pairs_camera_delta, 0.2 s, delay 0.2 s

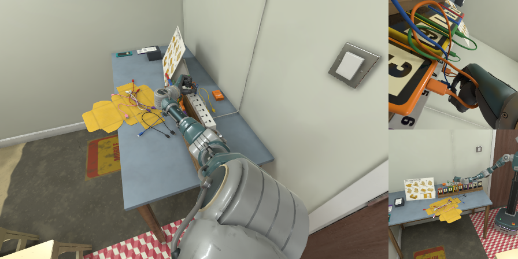R 12 -213 885, 92 -10 37, -31 -75 59, 0, tips 16 37 107, 19 50 108, 7 46 62, -10 43 56, -22 42 50. Base. Head -64 47. Camera 1514, 0 -68 -73

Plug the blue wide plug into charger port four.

position x=-1 y=+6 z=+7 rotation rx=-1.1 ry=-2.5 rz=+2.4 thumb thumb_x=+2 thumb_y=+9 thumb_z=-5 index index_x=+2 index_y=-9 index_z=-6 ring ring_x=+0 ring_y=+0 ring_z=+0 little little_x=+0 little_y=+0 little_z=+0 | base forward=+0 left=+0 turn_left=+0.0
